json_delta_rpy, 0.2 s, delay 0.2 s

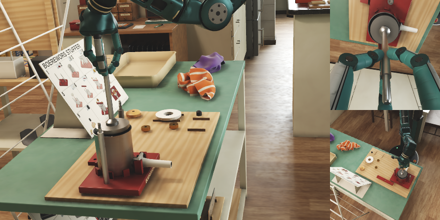R 480 383 318, -2 -1 -100, -100 3 2, 7, tips 0 -11 151, 11 6 152, -10 6 152. Base. Camera -261 1348 629, 48 -81 -34, -87 -48 -8

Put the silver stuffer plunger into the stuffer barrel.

{"arm": {"position": {"x": -0.1, "y": 0.4, "z": -21.5}, "grip": 0.25, "thumb": {"thumb_x": 0.0, "thumb_y": -1.2, "thumb_z": 0.9}}}
